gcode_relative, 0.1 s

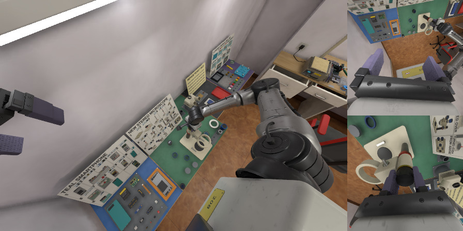R 310 -338 247, 0 0 -100, 99 -17 0, 36. L 460 83 753, -16 -22 -96, -26 -93 26, 94. Base. Camera 203 -47 971, 31 -34 -89, -74 -68 0

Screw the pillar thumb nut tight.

T1 G91 G1 X0.0 Y0.0 Z0.0 A0.0 B0.0 C0.0 S45.5
